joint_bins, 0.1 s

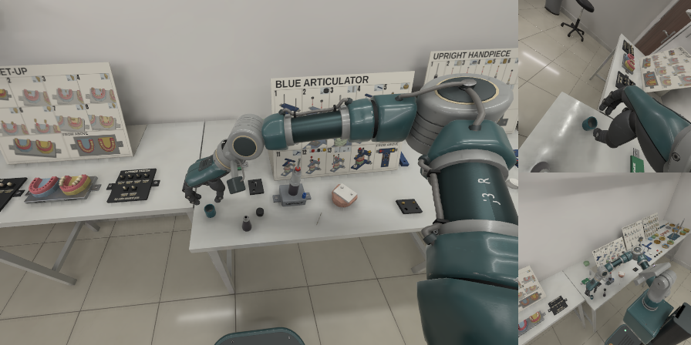R joints 99 30 -107 109 101 -36 -12, 443 96 73, 0 5 -100, 8 100 5, 36, tips 15 22 125, 24 72 125, 6 72 125, -10 40 66, -21 39 60. Torso joints 561. Base. Head -6 49. Camera 132 -9 519, 65 -6 -75, -10 -100 0

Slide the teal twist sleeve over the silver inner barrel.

126 127 127 127 126 129 128 96 128 128 128 128 128 128 128 128 128 128 128 128 128 128 128 128 128 128 128 128 128
